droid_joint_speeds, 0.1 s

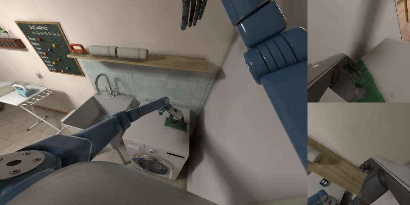R joints 103 -5 -44 58 40 -111 43, 828 102 816, 0 0 -100, 100 0 0, 136, tips 21 -16 175, 30 148 177, 6 149 178, -18 150 173, -40 147 146. L joints 50 17 -58 53 90 -63 -75, 802 40 27, 1 -8 -100, 0 100 -8, 45, tips 21 -33 176, 30 -99 178, 6 -99 178, -18 -100 173, -39 -102 155. Torso joints 598. Camera 140 30 868, 70 26 -67, 34 -94 0

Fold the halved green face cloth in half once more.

[0.00, 0.00, 0.00, 0.00, 0.00, 0.00, 0.00, 0.00, 0.000, 0.000, 0.000, 0.000, 0.000, 0.000, 0.000, 0.000, 0.000, 0.000, 0.000, 0.000, 0.000, 0.000, 0.000, 0.00, 0.00, 0.00, 0.00, 0.00, 0.00, 0.00, 0.72, 0.000, -0.016, 0.000, 0.000, 0.023, 0.000, 0.000, 0.021, 0.000, 0.000, 0.021, 0.000, 0.000, 0.020, 0.000, 0.000]
